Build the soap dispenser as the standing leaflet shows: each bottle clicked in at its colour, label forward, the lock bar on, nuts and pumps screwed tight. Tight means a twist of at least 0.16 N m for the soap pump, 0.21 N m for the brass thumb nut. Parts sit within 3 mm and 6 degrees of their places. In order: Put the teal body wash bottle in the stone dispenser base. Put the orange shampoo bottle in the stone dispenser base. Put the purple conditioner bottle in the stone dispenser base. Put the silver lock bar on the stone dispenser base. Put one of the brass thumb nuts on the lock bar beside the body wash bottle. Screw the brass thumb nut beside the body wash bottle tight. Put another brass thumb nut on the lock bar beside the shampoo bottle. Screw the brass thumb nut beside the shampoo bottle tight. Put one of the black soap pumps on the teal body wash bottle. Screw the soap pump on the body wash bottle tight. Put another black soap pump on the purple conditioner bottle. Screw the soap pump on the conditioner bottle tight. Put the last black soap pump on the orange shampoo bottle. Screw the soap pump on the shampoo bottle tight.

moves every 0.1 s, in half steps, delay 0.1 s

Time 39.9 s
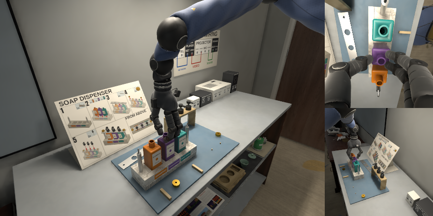C524 R504585387502600499565498424028t500474676i515525677m485525678e600461425

R499480496
R501472497
R501468497
R499470498
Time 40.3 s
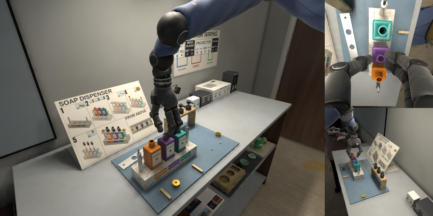C524 R504581387502600499565498424028t500474676i515524677m485524678e601459425

R499476498
R499486498
hold
hold
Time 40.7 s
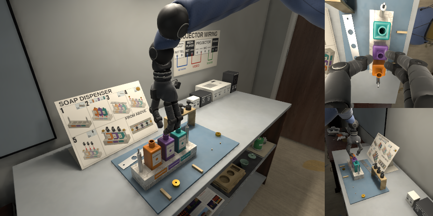C524 R504577387502600499565498424028t500474676i515524677m485524678e602456424

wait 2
Rt500498501i500502501m500502501
Rt500485506i500515505m500515505
Rt500462507i500535506m500538506
Rt500446502i500555501m500549502
Rt500449495i500551496m500546497
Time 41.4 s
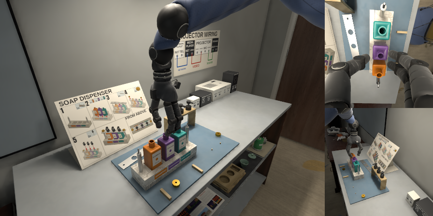C524 R504577387502600499565498424058t500459682i515539682m485540683e602456424

Rt500470493i500534494m500531494
Rt500486495m500518495
Rt500495498
hold
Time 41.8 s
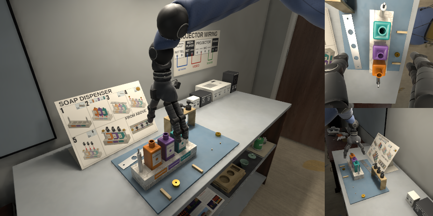C524 R504577387502600499565498424152t500410677i515589679m485586679e602456424

R499496498t500506500i500494500m500494500
R499492498t500512500i500488500m500488500
R496490501t500512500m500488500
R493490504500498500500t500509499i500490499m500490499
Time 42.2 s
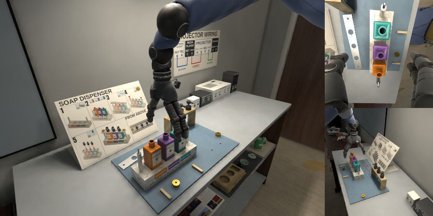C524 R504577387502600499565498424146t500415677i515584679m485583679e602456423

R490490507t500507499i500490499m500489499
R487490511t500506500i500489500m500489500
R485492513t500506500i500488500m500488500
R481494514t500507500i500488500m500487500
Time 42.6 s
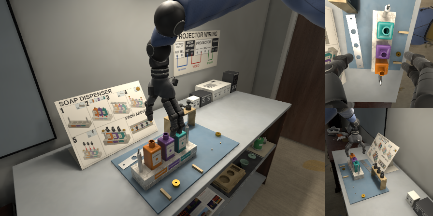C524 R502575390502600498566498425121t500426677i515570678m485569678e602456422

R478494517500498500500t500508500i500488500m500488500
R477496520t500508500i500488500m500488500
R475498521500498500500t500508500i500488500m500488498
R474498523500498500500t500509500i500488496m500488494e481506485
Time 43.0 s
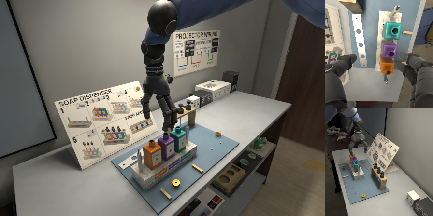C524 R497574394502600498567497425098t500434677i515556678m485554678e600456421

R474500523500498500500t500510500i500488491m500488488
R475502521t500510500i500487484m500489485
R477504520500498500500t500509500i500495493m500496493
R477506520t500511493i500496493m500497494
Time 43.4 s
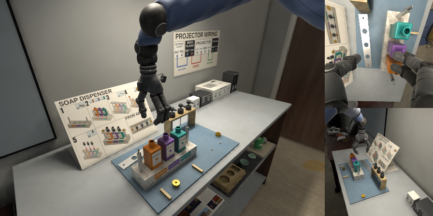C524 R492575399503600497568496426070t500446677i515539669m485538666e596457418

R480512517500498500500t500512488i500498495
R482516516t500512484
R481518514503498501500t500509493i500498498m500498498
R485524513503496501500t500499501i500500499m500500499
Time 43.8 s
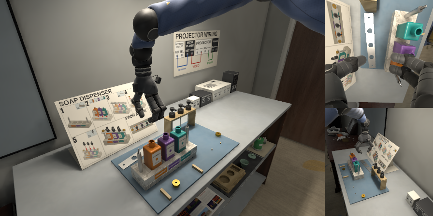C524 R487577404503600497569495427051t500461666i515534661m485535661e592461417

R487528512500496500500t500500499
R487532511t500502498i500498499m500499500
R488536508500498500500t500507498i500495499m500495499
R492540507t500500499i500501501m500501501
